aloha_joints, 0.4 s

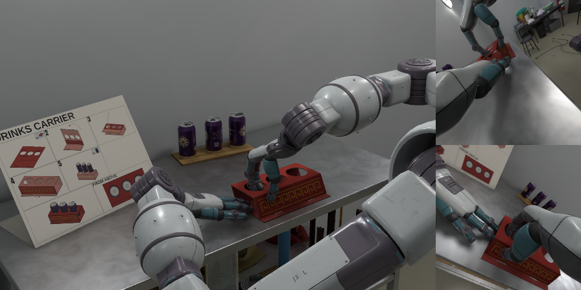R joints 126 10 -93 111 52 -91 96, 643 208 859, 2 0 -100, 100 9 2, 38, tips 21 29 153, 30 87 154, 6 88 155. L joints 56 53 -10 98 102 -85 -64, 654 357 757, 4 -22 -98, -13 97 -22, 37, tips 73 -128 92, 37 -179 118, 7 -193 122. Torso joints 292. Base. Camera -443 970 1530, 80 -46 -37, -51 -86 -2
[0.977, 0.930, -0.179, 1.718, 1.784, -1.492, -1.113, 0.31, 0.073, -0.128, 0.092, 0.037, -0.179, 0.118, 0.007, -0.193, 0.122, 2.205, 0.183, -1.630, 1.939, 0.902, -1.585, 1.684, 0.32, 0.021, 0.029, 0.153, 0.030, 0.087, 0.154, 0.006, 0.088, 0.155, 0.292, 0.000, 0.000, 0.000]

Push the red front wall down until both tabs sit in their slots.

[1.022, 0.942, -0.263, 1.731, 1.680, -1.520, -1.064, 0.18, 0.073, -0.128, 0.092, 0.037, -0.170, 0.128, 0.007, -0.156, 0.152, 2.197, 0.182, -1.640, 1.940, 0.877, -1.580, 1.692, 0.31, 0.022, 0.028, 0.153, 0.030, 0.087, 0.155, 0.006, 0.088, 0.155, 0.291, 0.000, 0.000, 0.000]
